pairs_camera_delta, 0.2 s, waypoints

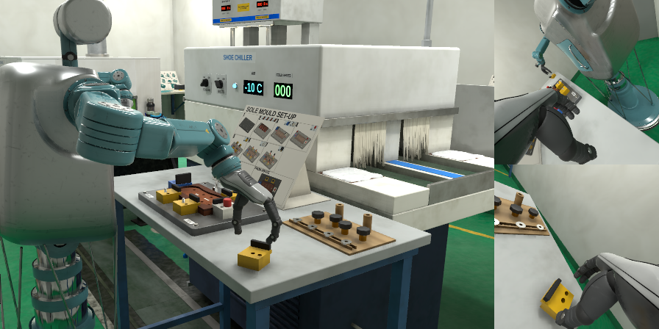R 17 145 1002, 0 97 23, 86 12 -50, 68, tips 16 5 125, 21 88 126, 4 88 125. L -432 -93 1653, 0 98 22, -40 -20 90, 64, tips 15 -7 124, 21 -87 126, 4 -86 125. Base. Camera 442, 1 -97 -23

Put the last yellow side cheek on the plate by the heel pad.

R: position x=-1 y=+3 z=+1 rotation rx=+0.0 ry=+0.3 rz=+0.1 thumb thumb_x=+0 thumb_y=+0 thumb_z=+0 index index_x=+0 index_y=+0 index_z=+0 middle middle_x=+0 middle_y=+0 middle_z=+0 | L: position x=-1 y=+2 z=+3 rotation rx=+0.5 ry=-0.1 rz=+0.4 grip=+1 thumb thumb_x=+0 thumb_y=+0 thumb_z=+0 index index_x=+0 index_y=+0 index_z=+0 middle middle_x=+0 middle_y=+0 middle_z=+0 | base forward=+0 left=+0 turn_left=+0.0
